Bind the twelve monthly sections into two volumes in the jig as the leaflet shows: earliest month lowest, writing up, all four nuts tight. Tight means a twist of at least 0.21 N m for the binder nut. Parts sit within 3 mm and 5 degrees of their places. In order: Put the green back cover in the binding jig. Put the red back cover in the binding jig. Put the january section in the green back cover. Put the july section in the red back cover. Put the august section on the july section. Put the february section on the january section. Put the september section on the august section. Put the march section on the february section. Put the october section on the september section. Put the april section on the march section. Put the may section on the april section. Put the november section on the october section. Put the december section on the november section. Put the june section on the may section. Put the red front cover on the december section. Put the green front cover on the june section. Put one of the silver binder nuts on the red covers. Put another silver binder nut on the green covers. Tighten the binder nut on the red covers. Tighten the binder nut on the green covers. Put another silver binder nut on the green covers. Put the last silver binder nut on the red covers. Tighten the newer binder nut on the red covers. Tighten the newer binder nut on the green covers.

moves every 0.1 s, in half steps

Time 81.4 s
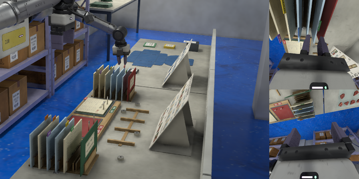C519 R445582592500600500481500402094e390559535 L490659824510599508598491483025e409586823

L488528559487500519500
L491544541491500511500e523520488
L495560520496500506500
L499564508
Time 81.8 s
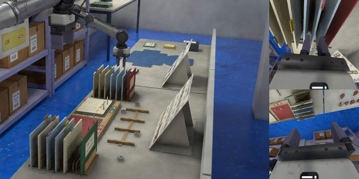C519 R445582591500600500481500402094e390559535 L488668833501600500599499483025e413591820

L498560500
L498550500
L500534502
L500520500
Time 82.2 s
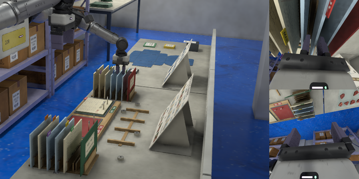C519 R445582591500600500481500402094e390559536 L488679833500600500599500483025e416596818

L500508500
hold
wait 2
L502500500
L504500498
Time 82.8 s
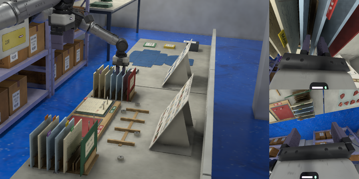C519 R445582591500600500481500402094e390559536 L488680833500600500599500483025e417597818

L504500498
hold
L502500500
L502500500500500500475
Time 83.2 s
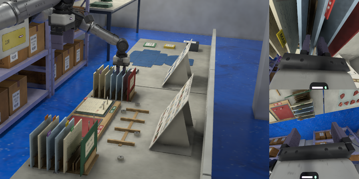C519 R445582591500600500481500402094e390559536 L489680833500600500599500483025e417597817

hold
hold
hold
hold
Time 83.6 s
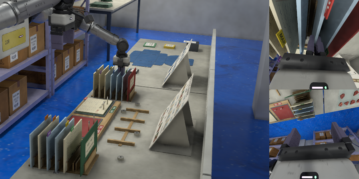C519 R445582591500600500481500402094e390559536 L489680833500600500598500483006e417597817

hold
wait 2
L500490500
L500478498
L498456494
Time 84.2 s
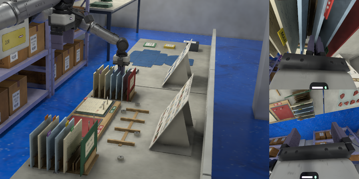C519 R445582591500600500481500402094e390559536 L489678833500600500598500483006e417596818

L497438486
L494426471
L492424453
L487434431
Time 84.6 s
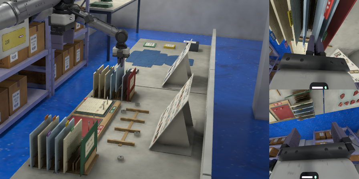C519 R445582592500600500481500402094e390559536 L488663827501600501599499483006e411588822

L484450415
L481468402
L480482394
L478492390
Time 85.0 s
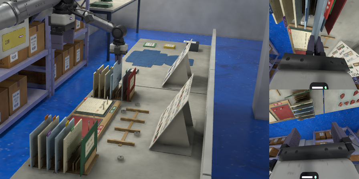C519 R445582591500600500481500402094e390559536 L484656807501600501599499483006e408584824

L478496390
L480498392
L480498392500502498500
L482500396499502492500e523512488
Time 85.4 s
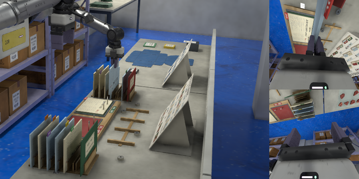C519 R445582591500600500481500402094e390559536 L480655784501600501598499483006e411587822

L483504402499502486500
L489508413498502478500
L490514419496504470500
L490518425495504465500
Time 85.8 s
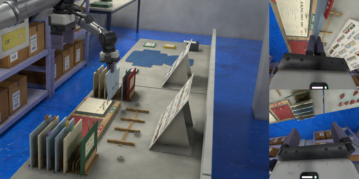C519 R445582591500600500481500402094e390559535 L478657764518598500597483481006e414590820

L491520427493504463500
L495522427493504461500
L495524427495504463500
L495526429495504463500
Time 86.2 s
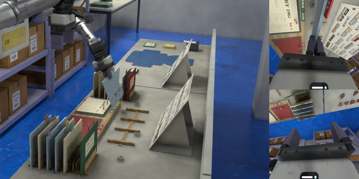C519 R445582592500600500481500402094e390559535 L477662749544590495588456480006e416597818

L497528432493504463500
L499530432493502463500
L497530434493502465500
L487528435493502465500
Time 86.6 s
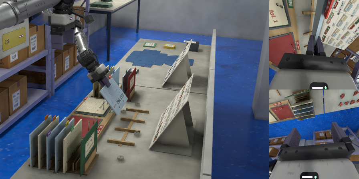C519 R445582591500600500481500402094e390559536 L476668734566575490572434481006e418611812

L470528440491502465500e494564467
L450524444490500467500
L436520449490500471500
L424520450490500471500
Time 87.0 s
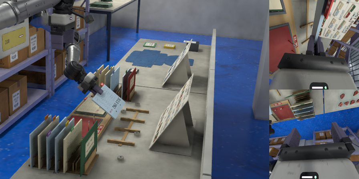C519 R445582591500600500481500402094e390559535 L467673721581556486555418486006e415625805

L417520452490498469500
L414520449490498469500
L414522447490498469500
L418522448490500469500e454566450
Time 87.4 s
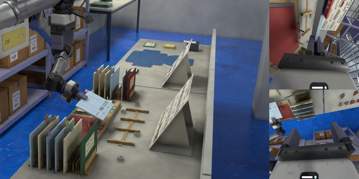C519 R445582591500600500481500402094e390559535 L449678710592536484535407492006e404641797

L424524448492500469500e458560449
L437526457494500473500e464550451
L452528468494500477500
L475528484495500484500
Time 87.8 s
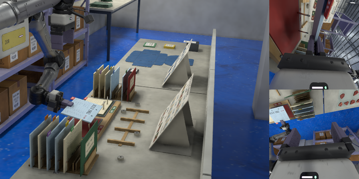C519 R444582591500600500481500402094e390559535 L435684701597516483516401497006e397651786

L490524493499500490500
L498518498500500494500
L500512500500500496500
hold
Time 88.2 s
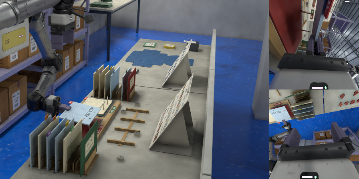C519 R445582591500600500481500402094e390559535 L434688700598511483510401498006e395653784

hold
hold
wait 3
L500500500498500498500
hold
